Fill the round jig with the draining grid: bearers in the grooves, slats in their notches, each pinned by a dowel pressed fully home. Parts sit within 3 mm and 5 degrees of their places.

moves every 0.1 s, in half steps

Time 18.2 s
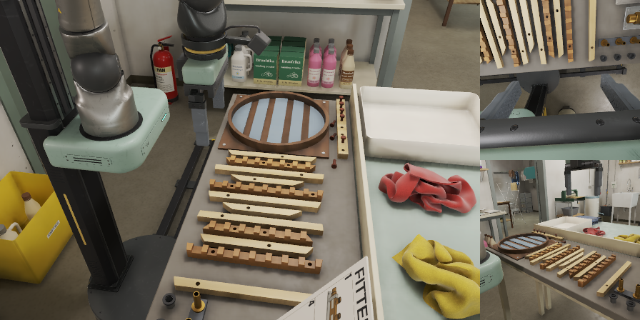C539 R486592394500600500483500402110e421506450

hold
B500504500
B500516500
B500531500
B500544500
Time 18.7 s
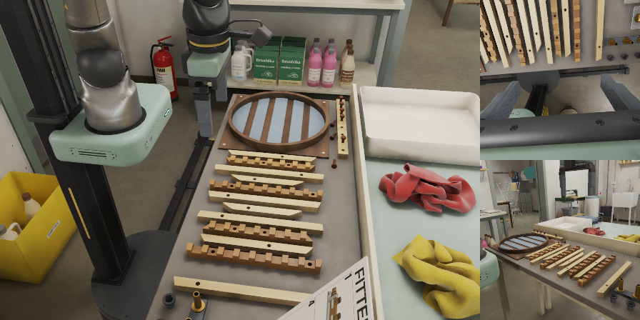C539 R488592403500600500482500402110e422506457

B500553500
B500556500
B500554500
B500548500
B500538500
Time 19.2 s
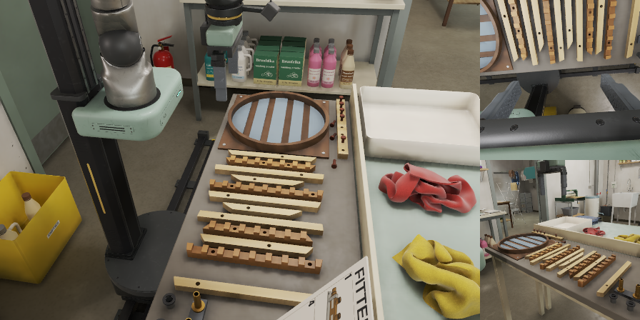C539 R493592432500600500483500402110e427506486

B500524500
B500509500
hold
hold
hold
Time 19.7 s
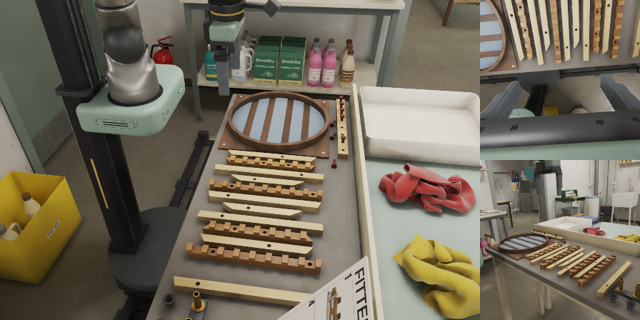C539 R493592435500600500482500402110e428506492

hold
hold
R515500500500500500460
R535500499500500500460
R557508498500500500460
R569524496500500500460
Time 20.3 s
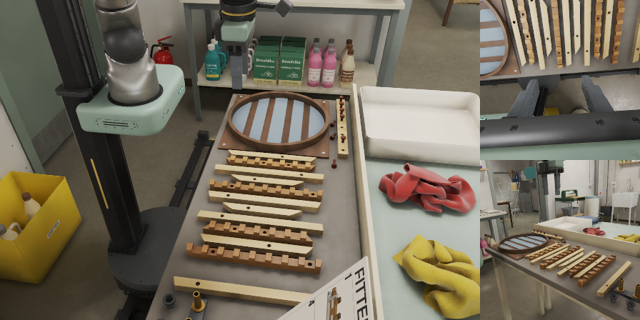C539 R501592435500600500483500402058e431507487

R558558496500500500467
R540588497
R524602499
R515606500
R509608499e529530451
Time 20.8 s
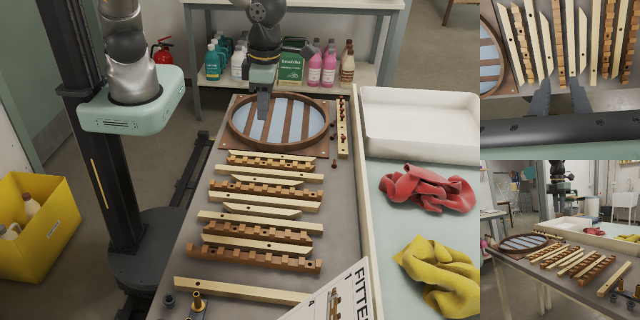C539 R511616435500600500483500402025e441515472

R506608500e530534450
R504606500
R504606500
R502606501
R502600501
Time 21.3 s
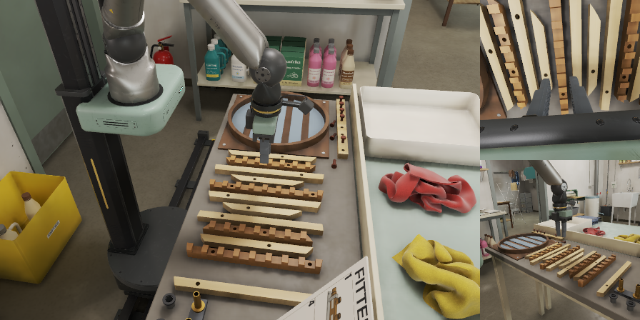C539 R513643435500600500483500402025e452526459

R502586501
R500572500
R498552499
R500532500
R500514500
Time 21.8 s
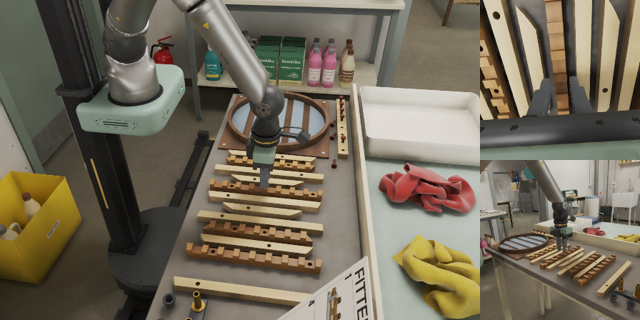C539 R513664435500600500483500402025e460535454

hold
R500500500
hold
R500502500
R500510500
R500520500
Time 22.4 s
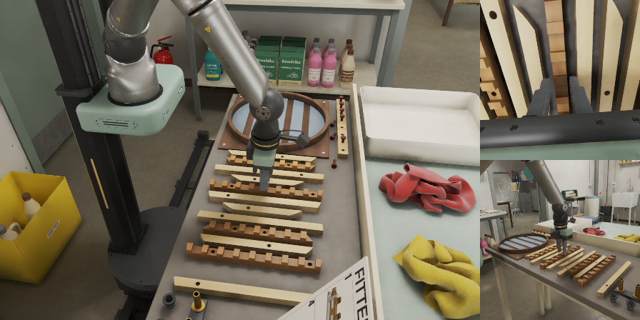C539 R513666434500600500483500402025e461536453

R500524500
R500524500
R500518500
R501512498
R500506500
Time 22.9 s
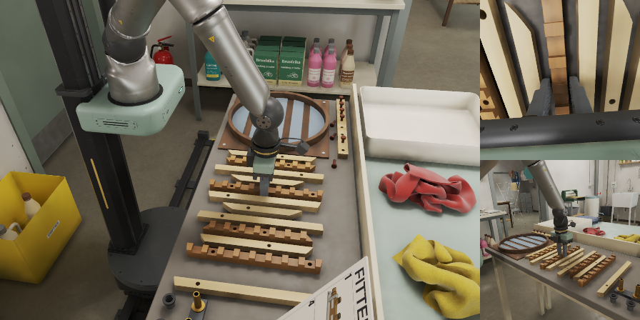C539 R513671434500600500483500402025e463539452

R500502500500500500474
hold
hold
hold
R500496500
R500482500e487490501
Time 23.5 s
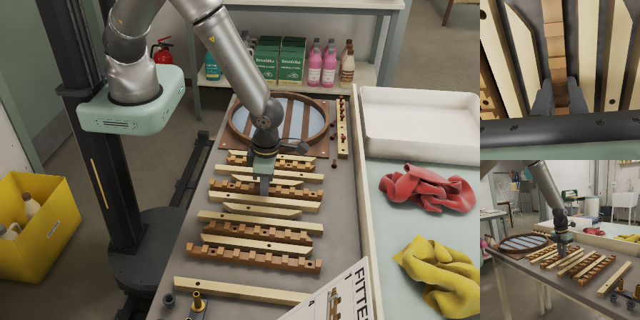C539 R513671434500600500483500402019e463539452

R500462504e478478506
R501438518500502500500
R504424538499510502500
R507440572498528504500
R509464599498546506500
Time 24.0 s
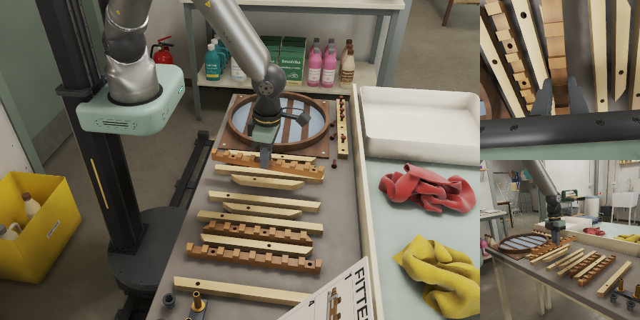C539 R514655447498600499467498406019e459528462

R509482608495556507500
R507492607495562507500
R509498603497564507500
R509500599497564507500e528494562
R507500598495564507500e524496558
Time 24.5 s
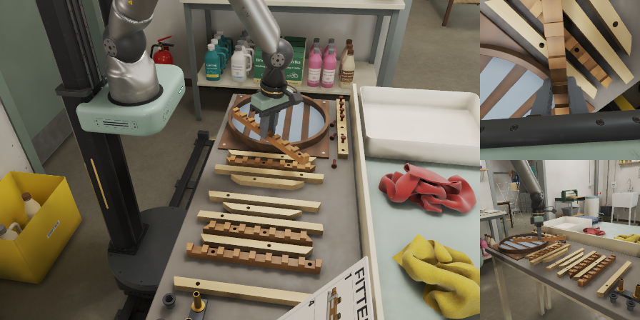C539 R516654473491600498423492436019e468522483

R507498598495564507500
R508500601495564507500
R509502603496564505500
R509504608496564505500
R508506610498558506500
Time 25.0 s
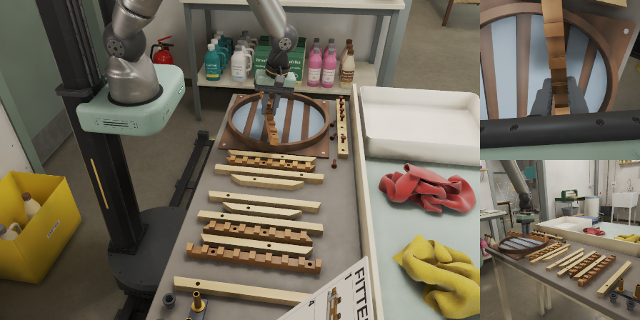C539 R519654505484599501401484499019e475522500

R509516599498544506500
R505526576498528504500
R504530543500512500500
R503528514500504500500
R500518500
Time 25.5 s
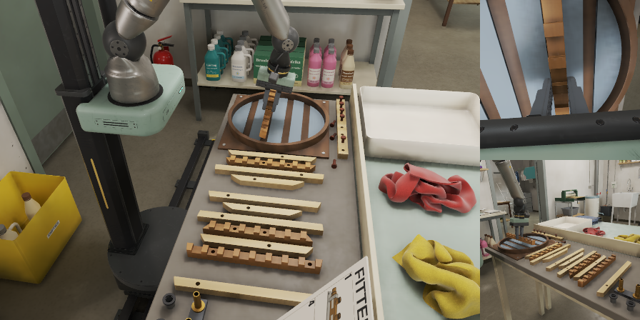C539 R520661519482598503403482517019e481527509

R500506500
hold
hold
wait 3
R499500497
hold
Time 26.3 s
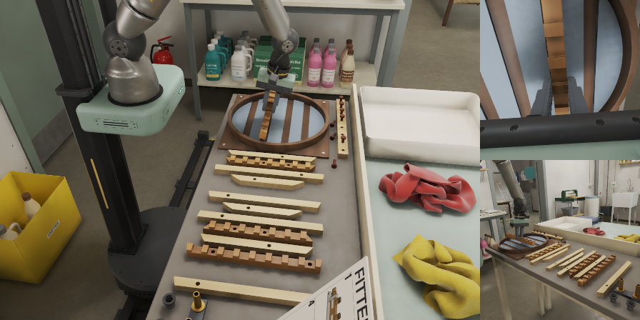C539 R520661519482598503403482517019e482528509

hold
hold
R502510501501500498500
R503520499
R498524499
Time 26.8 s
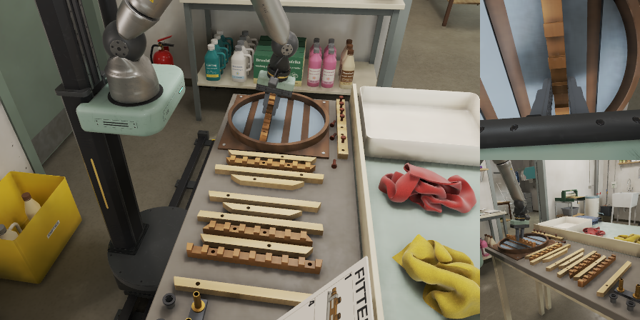C539 R520664518483599503403483517019e483529509

R497522501
R497516501e510510496
R500512500e509508495
R503508499e505506498
R504504500499500497500e503502499
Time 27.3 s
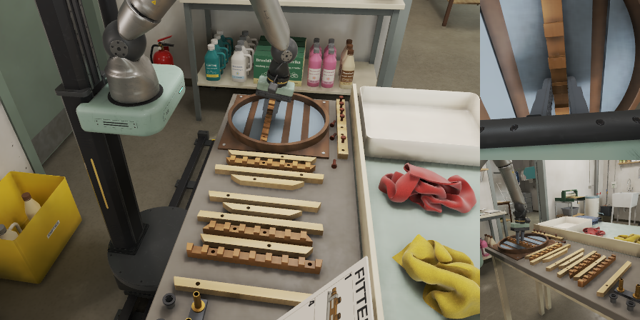C539 R520668519483599503403483517019e486532509

R503502499498500490500e496494505
R500504500496500483500
R500504500496500479500
R498504499496500479500
R497502501499500487500
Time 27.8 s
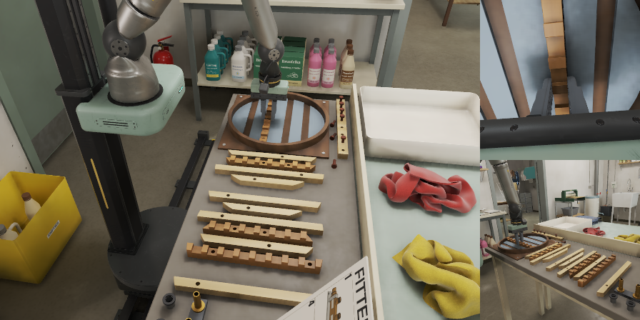C539 R520669518499600500402499517019e483528513

hold
R500500500
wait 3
R500502500
hold
hold
R500504500500500500510
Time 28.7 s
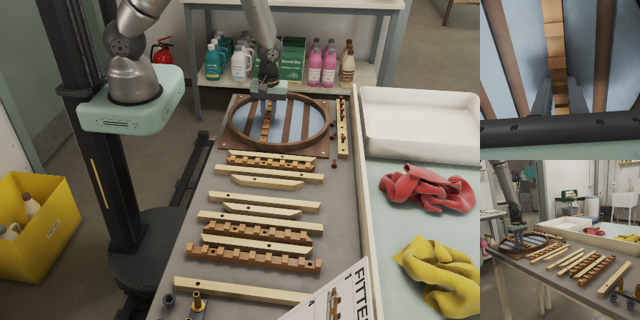C539 R520669519500600500402500517024e483528513

R500504500500500500506
hold
hold
R500490500
R500472500
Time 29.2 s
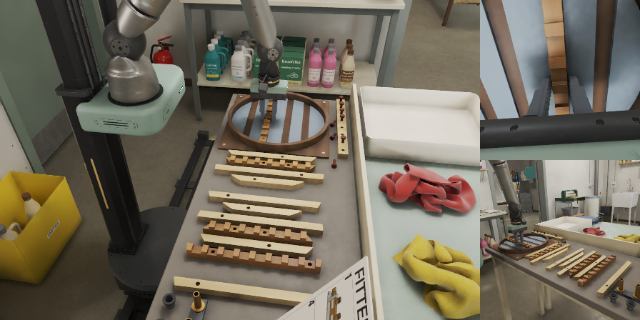C539 R520668518500600500402500517025e483528513

R498452488
R496436468500498500500
R493440439500490500500
R489458411500480500500
R488478393500472500500
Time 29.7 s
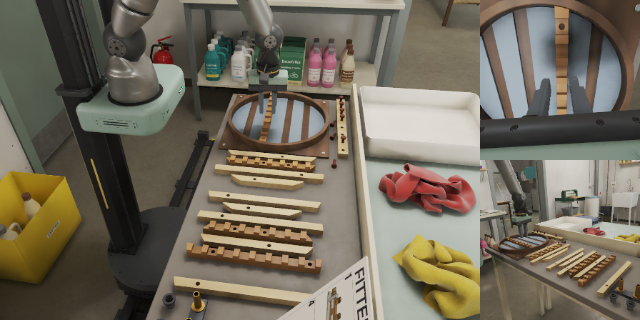C539 R518655506501600500400501509025e471519504

R488490389500466500500
R488496389500462500500
R489498387499460502500
R489500387499458502500e481510427
R486502388500458500500e477514425
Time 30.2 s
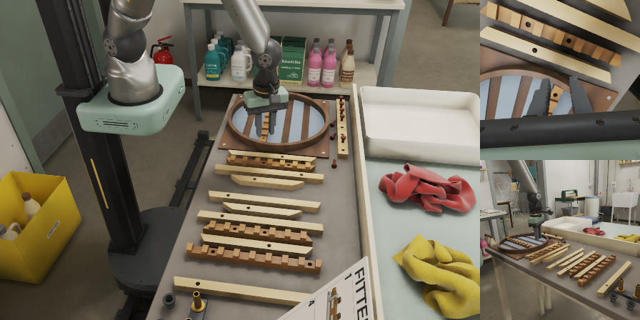C539 R514654471500600500405500469025e465520484

R486500388500456500500e475514429
R488500389498454499500
R489502387500454500500
R488500389500454500500
R486500388500456500500
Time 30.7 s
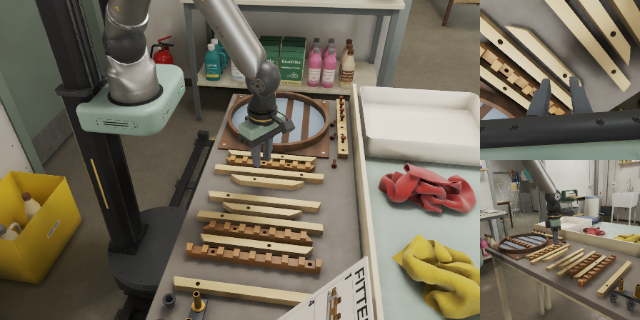C539 R511654443500600501424500434025e458525465

R488500389498456499500
R489500387498456499500
R486500388500458500500e469540435
R488502389500460500500e469544435
R489502387498462499500
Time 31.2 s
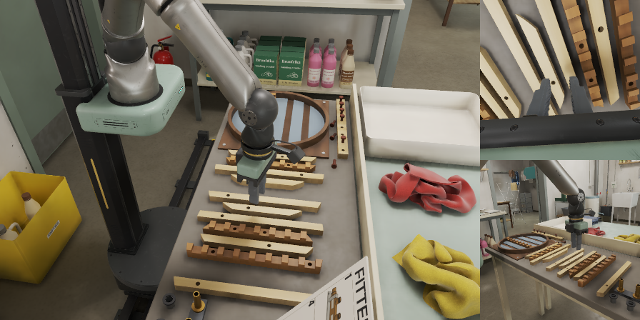C539 R507654408500600500461500408025e450535447

R488506389498464499500
R487514391500468500500
R490524405500476500500
R492538425498486499500
R494542452
